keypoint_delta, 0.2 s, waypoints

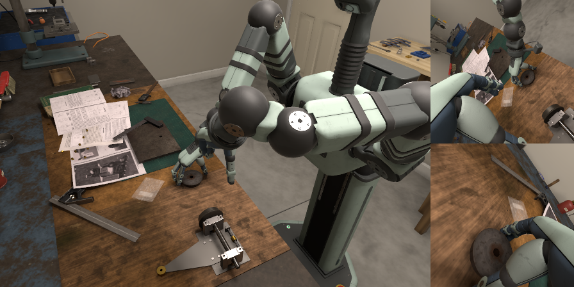R -71 629 664, 0 100 0, -90 0 -43, 80, tips 12 -7 104, 20 86 105, 5 85 105, -8 34 55. L 9 387 446, 0 100 0, 44 0 -90, 81, tips 12 10 103, 20 -89 104, 5 -89 105, -9 -34 55. Base. Camera 1544, 0 60 80, 100 0 0

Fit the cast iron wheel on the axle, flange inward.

R500501499505499503497499499t500501500i500499500m500500500r500500500 L500500500t500500500i500500500m500500500r500500500 B500500500
